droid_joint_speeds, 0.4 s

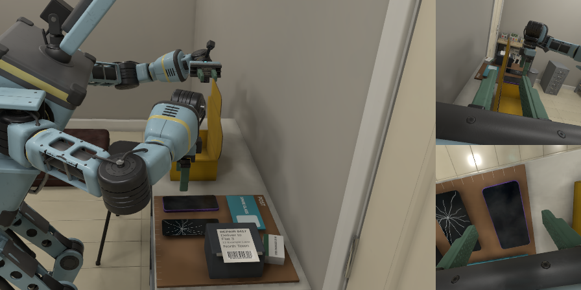R joints 116 48 -74 114 95 -102 66, 458 -213 98, -2 2 -100, -1 100 2, 94. L joints 92 47 -43 78 149 -73 111, 577 205 242, -1 -100 0, -100 1 0, 34. Torso joints 372. Base. Camera 341 -1285 717, 17 88 -43, 99 -15 8

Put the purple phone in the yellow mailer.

[-0.26, -0.03, -0.12, -0.16, -0.33, 0.23, -0.21, 0.19, 0.00, 0.00, 0.00, 0.01, 0.00, 0.00, 0.00, 0.69, 0.000, 0.000, 0.000, 0.000]
